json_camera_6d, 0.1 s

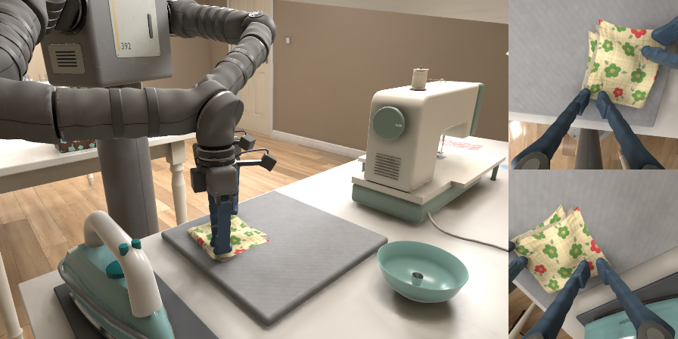R -63 139 644, 1 94 33, 33 31 -89, 12. L -63 93 772, 12 97 21, -77 22 -59, 13. Camera 386, -1 -94 -34
{"right": {"position": [-0.063, 0.139, 0.644], "rotation": [0.942, -0.121, 0.312, 0.334, 0.310, -0.890], "gripper": 0.012}, "left": {"position": [-0.063, 0.093, 0.772], "rotation": [0.623, 0.091, -0.777, -0.773, 0.223, -0.594], "gripper": 0.013}}

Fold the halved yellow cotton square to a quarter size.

{"right": {"position": [-0.061, 0.123, 0.640], "rotation": [0.943, -0.121, 0.311, 0.334, 0.310, -0.890], "gripper": 0.012}, "left": {"position": [-0.063, 0.072, 0.768], "rotation": [0.623, 0.091, -0.777, -0.773, 0.223, -0.594], "gripper": 0.013}}
